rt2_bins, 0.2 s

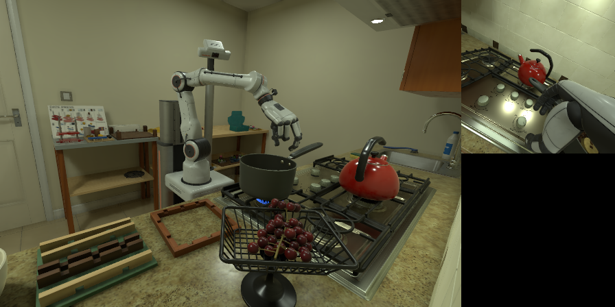R 488 176 1103, 0 21 -98, 100 2 0, 58, tips 21 27 177, 33 106 178, 9 106 178, -14 57 94, -30 56 84. Base. Camera 1023 -616 1296, -72 64 -26, 65 75 6

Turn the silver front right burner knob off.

0 128 146 106 131 128 128 147 128 128 128 128 128 128 128 128 128 128 128 128 128 128 128 128 128 128
